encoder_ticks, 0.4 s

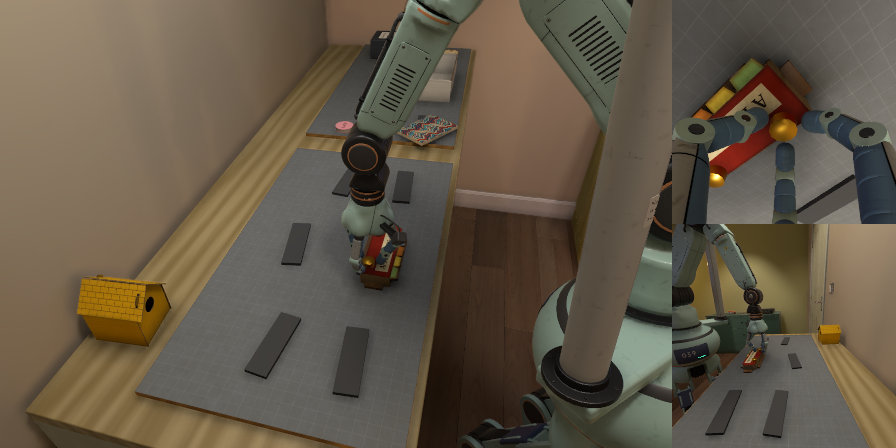R joints -37 31 119 -11 23 -18, 323 259 54, 0 1 -100, 43 90 1, 32, tips 0 -24 146, 18 15 147, -20 13 147. Torso joints 286. Base. Camera -254 610 690, 70 -35 -63, -48 -88 -5
1631,2406,3405,1928,2315,1838,32,0,-24,146,18,15,147,-20,13,147,286,0,0,2048

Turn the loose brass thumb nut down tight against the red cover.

1630,2406,3406,1927,2315,1263,32,0,-24,146,22,11,147,-20,13,147,286,0,0,2048
